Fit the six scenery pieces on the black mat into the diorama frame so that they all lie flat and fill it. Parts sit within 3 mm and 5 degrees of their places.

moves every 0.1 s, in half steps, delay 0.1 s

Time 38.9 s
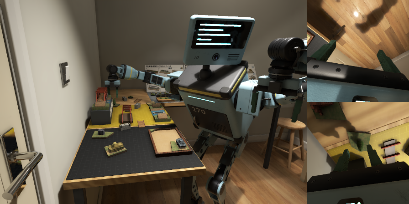C516 R421595601500600500600500503047e489560629 L599556396501600500569500427110e670524412

R504506499
R511518496
R513534494
R507548495
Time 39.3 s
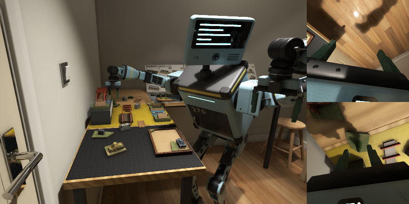C516 R422599600500600500600500503047e491560631 L599556396501600500569500427110e670524412

R502550498
R500546500
R500530500
R500512500
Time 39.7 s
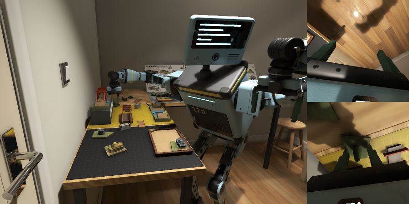C516 R423608600500600500600500503047e493559631 L599556396501600500569500427110e670524412

hold
hold
R500500500500500500464
hold
hold
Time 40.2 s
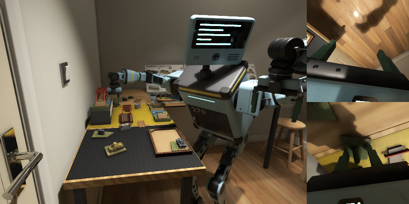C516 R423608600500600500600500503033e493559631 L599556396501600500569500427110e670524412

hold
hold
hold
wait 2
R500476500
